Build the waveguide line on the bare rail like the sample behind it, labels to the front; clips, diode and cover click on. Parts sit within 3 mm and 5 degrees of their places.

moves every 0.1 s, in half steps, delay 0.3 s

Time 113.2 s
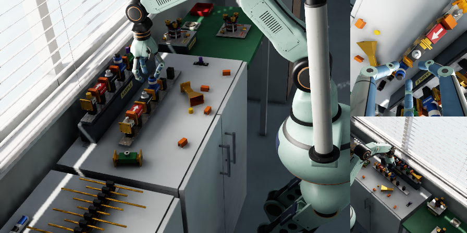C535 R456707609500600501400499505047t500469646i527516647m473516646e535617586

R476500393499440501500
R476504393499440499500
R477510395499440499500
R479512396499440501500
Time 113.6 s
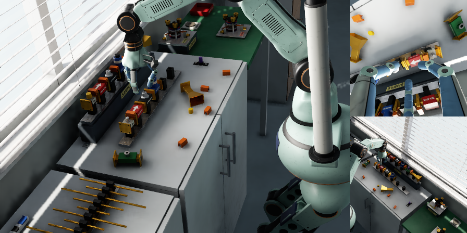C535 R451705586500600501409500459047t500469646i527516647m473516646e533617577

R477518395499440501500
R476526396499440501500
R479540402499440499500
R481554410499442499500
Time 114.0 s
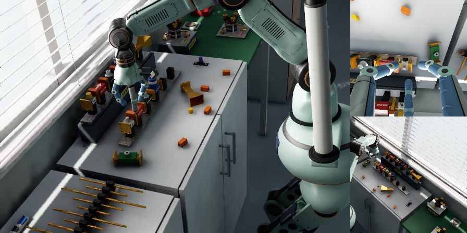C535 R446707562500600501437500422047t500469646i527516647m473516646e528621568

R485572429499448501500
R490582449499458501500
R495576472499474501500
R497558489499488501500
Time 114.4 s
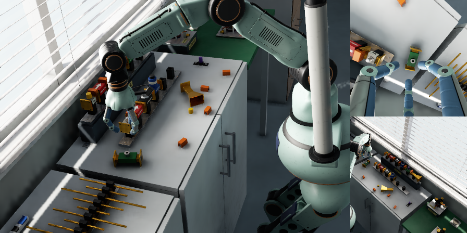C535 R441717541501600501477501403047t500469646i527516647m473516646e520630559

R500532497
hold
hold
hold
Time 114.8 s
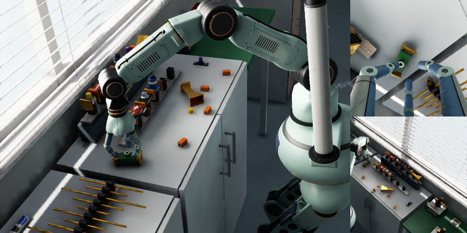C535 R440732536500600500494500400047t500469646i527516647m473516646e517636556

Rt500479501i486492500m513492501
hold
Rt500482500m512493500
hold
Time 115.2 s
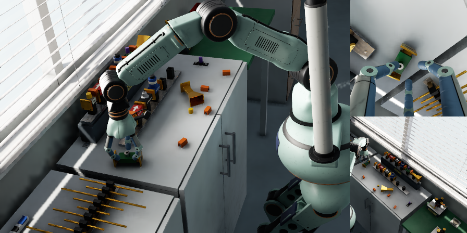C535 R440732536500600500494500400046t500466647i526515647m474515647e517636556

hold
hold
hold
hold
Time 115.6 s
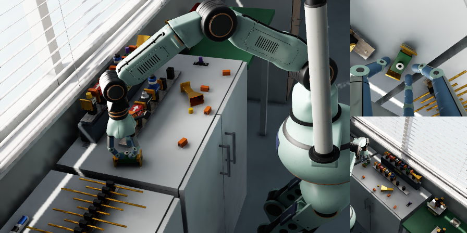C535 R440732536500600500494500400040t500448647i513508647m486508647e517636556

hold
R496514501t500505500i495497500m505497500
R490530501
R492536500t500505500i495497500
R497534500t500505500i494497500m505497500
R501526501t500505500i495497500m505497500
R500516500t500505500i495497499m505497500
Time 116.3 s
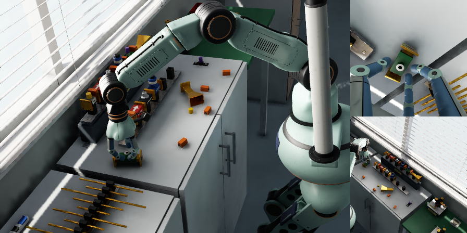C535 R439736536500600500494500400032t500452647i510506647m490506647e514639556

R500510500t500505500m504498499
Rt500504499i493496496m506497496
Rt500511498i485492490m514492490
Rt500518496i478487483m521488484
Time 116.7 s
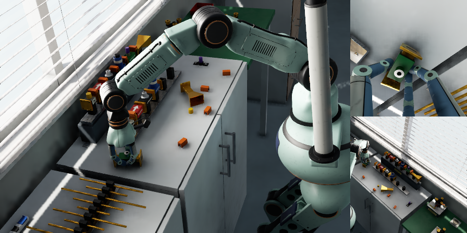C535 R438741536500600500494500400024t500456647i506504648m493504648e513641556

Rt500518495i477487482m522488483
R500496500t500519495
R500474500m522488484
R501446501
R504418507
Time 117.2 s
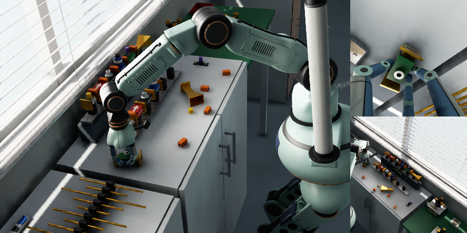C535 R438742536500600500494500400020t500458646i505503647m494503646e513641556

R509402516
R516400532
R523408550
R528422567
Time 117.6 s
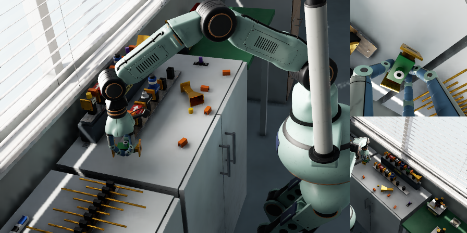C535 R440726538500600500494500400020t500458646i505503647m494503646e518633558

R532436577
R534450589501502499500
R534462594501506499500
R531472597500516500500
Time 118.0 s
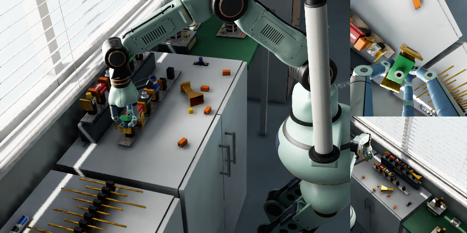C535 R446708551500600500494500400020t500458646i505503647m494503646e528622565

R528478600500530500500
R527484604501548499500
R525488605501560499500
R524492604501566499500
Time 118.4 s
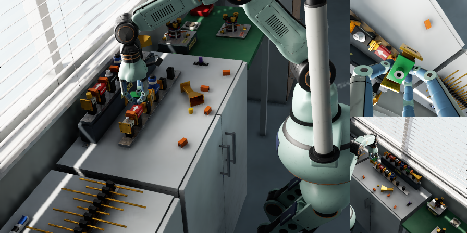C535 R453702573499600499481499402020t500458646i505503647m494503646e536615574

R521494604501568499500
R518498607501570499500
R517502608501572499500
R514506605501570499500
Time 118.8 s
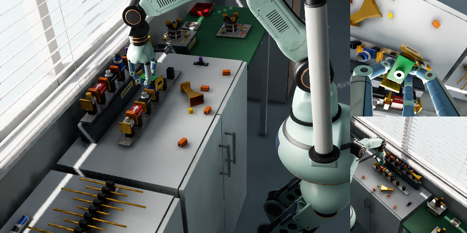C535 R458700596500600499437499422020t500458646i505503647m494503646e539613582

R511510605501570499500
R508516605501570499500
R507520606503570500500
R506530602503566500500
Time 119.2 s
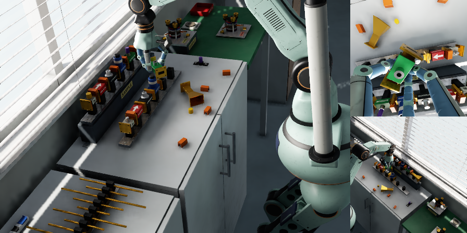C535 R461702620500600499406500466020t500458646i505503647m494503646e539615591

R502540595501562499500
R498558582501552499500
R498570565501538499500
R499566540501520501500
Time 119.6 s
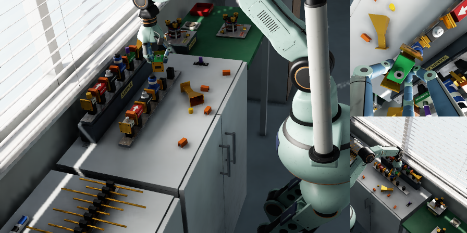C535 R462709642500600500401500517020t500458646i505503647m494503646e534623601

R500552514501506501500
R501530501
hold
R499496499500500500500
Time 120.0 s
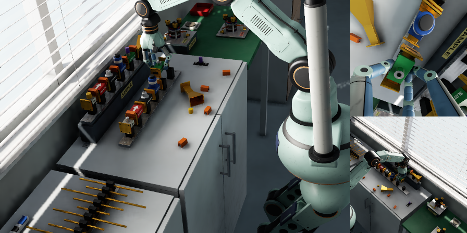C535 R462723652500600500406500535020t500458646i505503647m494503646e530631608

hold
R501498499
R504504493499500499500
R506508486497500497500
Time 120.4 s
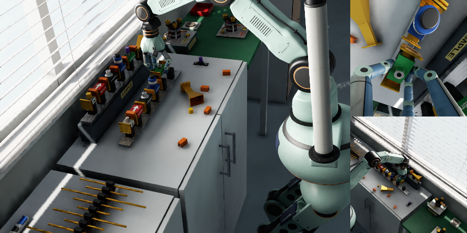C535 R461724652500600500406500535020t500458646i505503647m494503646e529631608

R503508489
R502508496497500500500
R501510499
R501512499
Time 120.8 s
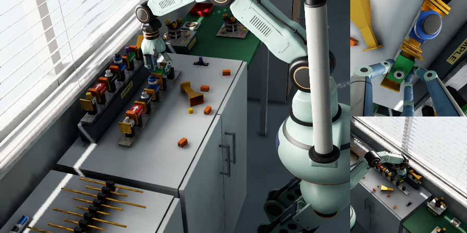C535 R462726650501600499406501535020t500458646i505503647m494503646e529631608

R500512500
R500512500
R500512500
R501512499
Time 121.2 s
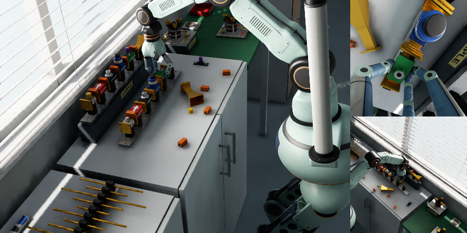C535 R462729650501600498406502535020t500458646i505503647m494503646e529632608

R501508499
hold
hold
R500500500t500486500i504503500m496503500
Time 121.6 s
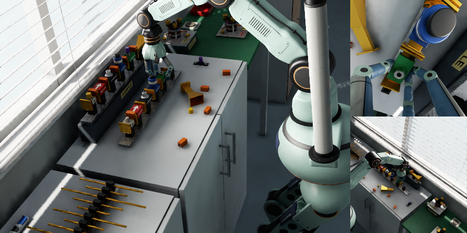C535 R462731650501600498406502535020t500458646i505503647m494503646e528633608

Rt500483500
Rt500482500i504503500
Rt500491500i505503500m495504501
Rt500502500i505503500m495503500
Rt500506500m496502500
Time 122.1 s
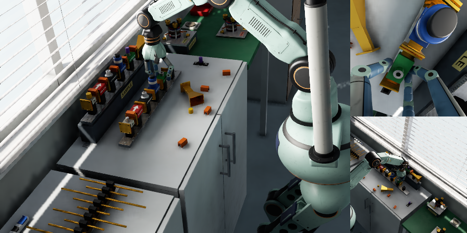C535 R462731650501600498406502535032t500446647i508504646m492504646e528633608

Rt500506500m498501500
Rt500504500
hold
hold
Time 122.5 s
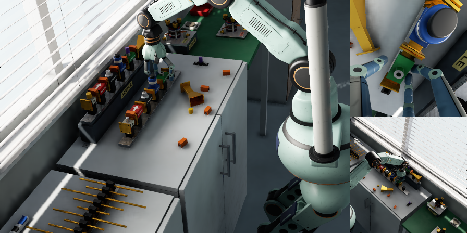C535 R462731650501600498406502535040t500445646i512507646m487507646e528633608

hold
R500476500
R500452500500502500500
R510444496501514499500
R521450494501530499500
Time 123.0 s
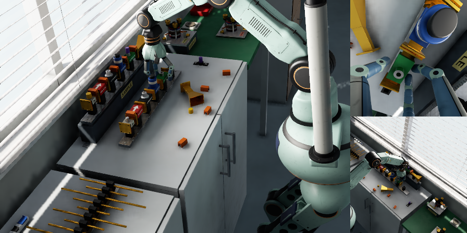C535 R462729650501600498406502535039t500448646i513508646m487507646e528632608

R534464487501554499500
R544478483501576499500
R551488482501590499500
R556492480500596497500
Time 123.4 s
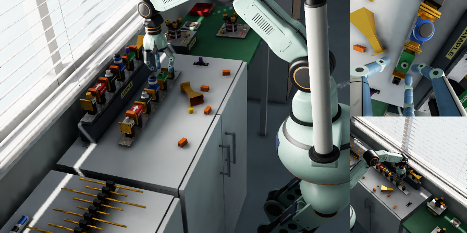C535 R467719648501600499418501557039t500448646i513508646m487507646e534625605

R554498479500596497500
R554502479501598499500
R553504480501596499500
R553508480501596499500
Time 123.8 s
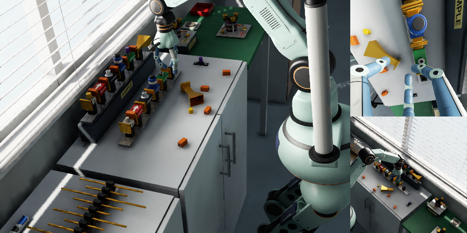C535 R479717644501600499475501597039t500448646i513508646m487507646e542616601

R550518480501596499500
R547526483501596499500
R539534485501594499500
R530542488500588500500
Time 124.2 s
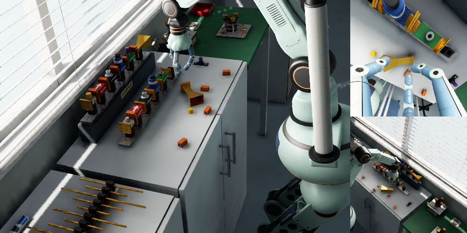C535 R490720639500600500546500589039t500448646i513508646m487507646e549610597

R519546493500564500500
R510546496500540500500
R503528497500518500500
R500508500500506500500
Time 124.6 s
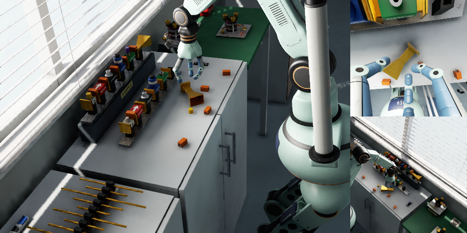C535 R497728637500600500589500545039t500448646i513508646m487507646e550610597

R500500500
hold
R500502500t500505500i496498500m504498500
R499516499
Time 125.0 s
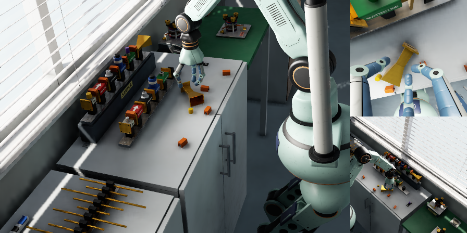C535 R498732637500600500593500536039t500448646i513508646m487508646e548611598

R497530497t500505500i496498500m504498500
R499536499t500505500i496497500m504497500
R501536499t500505500i496497500m504497500
R501530499t500505500i496497500m504497500
R500520500t500505500i496498500m505498500
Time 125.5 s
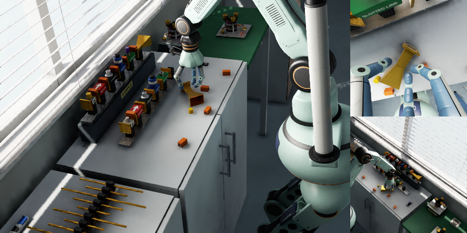C535 R497736636500600500593500537030t500453646i509506647m490506647e546614600

Rt500505500
R500502500t500505500
Rt500505500m503499499
Rt500505500
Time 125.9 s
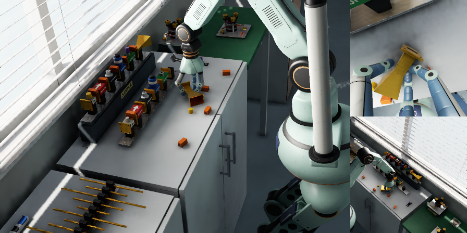C535 R497742636500600500593500537021t500459647i507503648m493503648e544616601

Rt500505500
Rt500506499i489495494m511495494
Rt500512496i482490487m519490487
Rt500517494i476487481m525486481
hold
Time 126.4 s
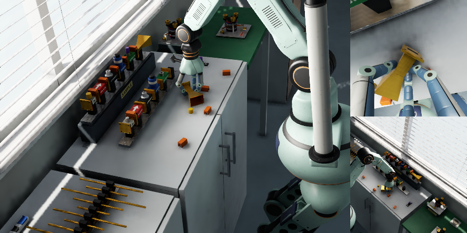C535 R497742636500600500593500537015t500465646i506502647m495502647e544616601

R500494500t500517495i476487483
R500474500500498500500t500517494
R499452501500492500500
R496432504500468500500i476488482
R493422510500440500500
R485424519500420500500
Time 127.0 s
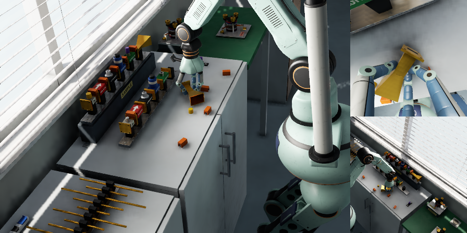C535 R497739636500600500592500538014t500465646i505501647m495501647e546613599

R479436528500412500500
R472448540500410500500
R466458549500406500500
R462472556499406501500
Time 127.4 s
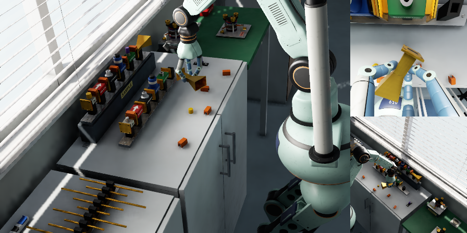C535 R495723639500600500564500577014t500466646i505501647m495501647e551610597

R459482558499406501500
R457492560500406500500
R459498558500408500500
R459504558501408501500
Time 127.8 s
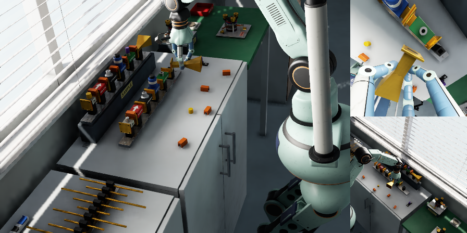C535 R487714650500600500498500600014t500466646i505501647m495501647e546614602

R459512558500408503500
R463524554499414501500
R469534546500426500500
R481540529501454501500
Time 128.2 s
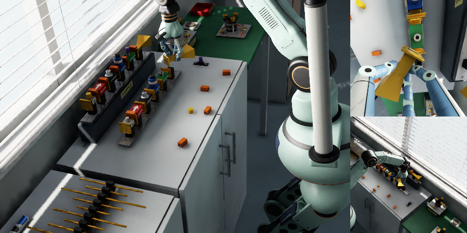C535 R478714663500600500434500575014t500466646i505501647m495501647e538625611

R491542514501476501500
R496526504501490501500
hold
hold
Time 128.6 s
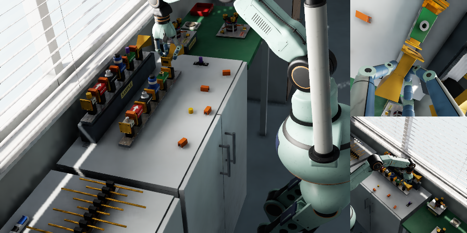C535 R472723672500600500407500538014t500466646i505501647m495501647e533634618

R501498499
hold
R499502493497500500500
R497506489494500500500
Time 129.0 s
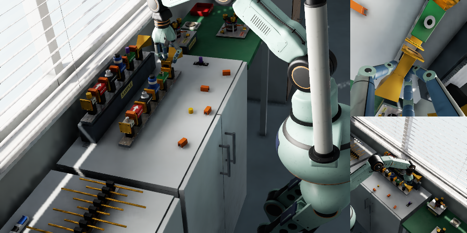C535 R472725672500600500406500535014t500466646i505501647m495501647e533634618

R497508491
R499508496497502500500
R499510499
R500512500
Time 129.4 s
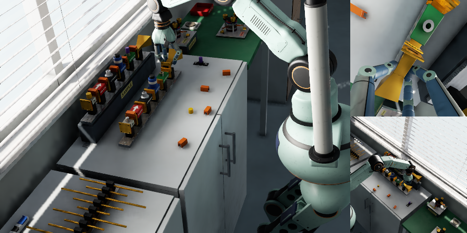C535 R471726671500600498406501535014t500466646i505501647m495501647e533635618

R500512500
R501512499
R500512500
R500512500
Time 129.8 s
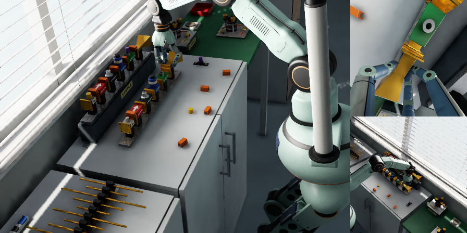C535 R471729670500600497407501536014t500466646i505501647m495501647e532636618

hold
hold
hold
R500502500t500496500i493497495m508497495
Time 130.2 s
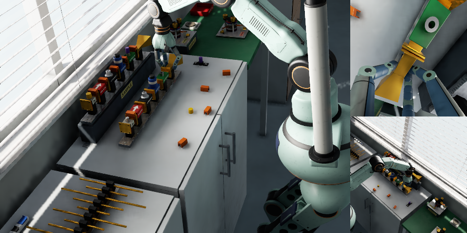C535 R471731670500600497407501536014t500466646i505501647m495501647e531637619

Rt500487500i504504500m496504500
Rt500487500
Rt500487500i504504500m496504500
Rt500497500i504504500m496503500
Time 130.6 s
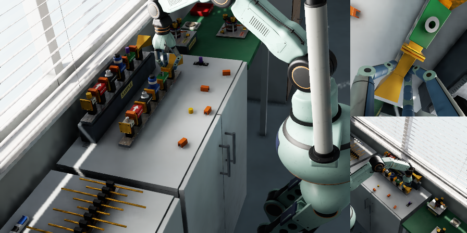C535 R471731670500600497407501536018t500461646i507501647m494501647e531637619

Rt500502500i505503500m495503500
hold
Rt500503500i502501500
hold
